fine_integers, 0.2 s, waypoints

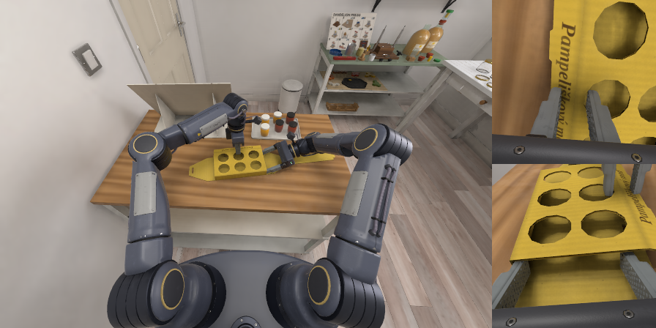R 537 -81 16, -14 91 -40, 99 16 0, 93. L 589 38 44, -1 0 -100, -99 -14 1, 26. Base. Head 0 52. Camera 48 0 629, 61 0 -79, 0 -100 0
53688,-8118,1636,-13624,-15994,-8945,9349,58901,3784,4360,23664,-20600,-125,2560,0,0,0,7,9078

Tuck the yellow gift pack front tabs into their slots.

53503,-8212,719,-13757,-16193,-8803,9344,58945,3767,4271,23692,-20609,-69,2536,-1,17,0,12,9077
